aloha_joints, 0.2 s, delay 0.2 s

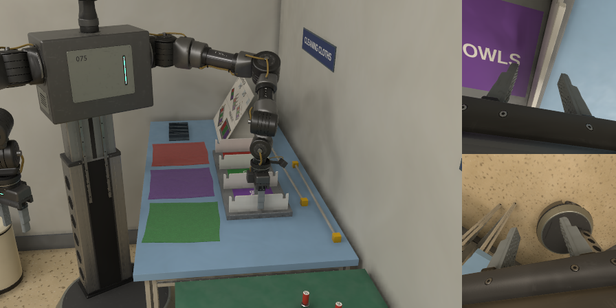R joints 103 56 -125 126 -66 -8 36, 391 -370 974, -1 0 -100, -86 -51 1, 60. L joints 84 45 -119 90 -56 -4 17, 501 381 860, 0 -1 -100, 89 -46 0, 60. Torso joints 835. Base. Camera 1581 -491 1662, -75 52 -41, 57 82 1
[1.465, 0.788, -2.078, 1.574, -0.984, -0.068, 0.300, 0.54, 1.801, 0.983, -2.181, 2.206, -1.161, -0.134, 0.623, 0.54, 0.835, 0.000, 0.000, 0.000]

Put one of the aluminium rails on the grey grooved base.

[1.552, 0.826, -2.050, 1.659, -1.075, -0.047, 0.341, 0.54, 1.801, 0.983, -2.181, 2.206, -1.160, -0.134, 0.623, 0.54, 0.835, 0.000, 0.000, 0.000]
